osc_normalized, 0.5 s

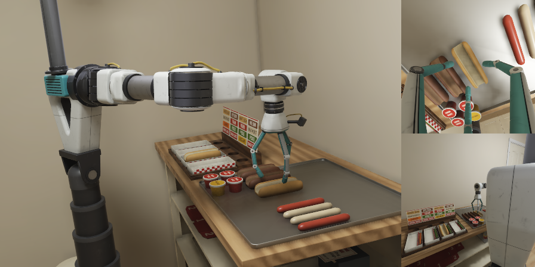R 374 -560 62, 1 3 -100, -100 -1 -1, 83, tips 0 -48 200, 42 24 200, -42 24 200. Base. Camera -625 -1296 504, 67 71 -23, 71 -70 -10

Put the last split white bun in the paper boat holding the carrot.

[-0.007, 0.008, -0.127, 0.000, 0.000, 0.000, 0.05, 0.000, 0.000, 0.000, 0.000, 0.000, 0.000, 0.000, 0.000, 0.000, 0.000, 0.000, 0.000]
